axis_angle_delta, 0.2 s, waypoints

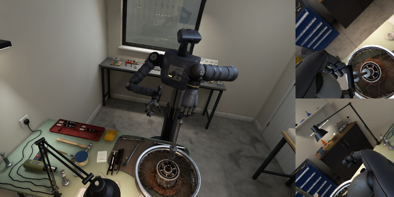R 501 45 443, 57 78 -25, 81 -59 0, 75, tips 15 2 124, 24 92 126, 6 92 125, -10 41 65, -22 39 59. L 622 251 647, -33 -9 -94, -91 -24 35, 34, tips 15 -22 124, 21 -71 126, 4 -72 125, -13 -72 122, -28 -74 109. Base. Camera 1359 403 1157, -75 -38 -54, -51 85 11

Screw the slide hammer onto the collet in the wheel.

right position: 0.0 0.0 0.0; gripper: 7.5; thumb: 0.0 0.0 0.0; index: 0.0 0.0 0.0; middle: 0.0 0.0 0.0; ring: 0.0 0.0 -0.1; little: 0.0 0.0 0.0
left position: 0.1 0.0 0.0; rotation: 0.00 0.00 1.00 25.5; gripper: 3.4; thumb: 0.0 0.1 0.0; index: 0.0 0.0 0.0; middle: 0.0 0.0 0.0; ring: 0.0 0.0 0.0; little: 0.0 0.0 0.0
base: 0.0 0.0 0.0
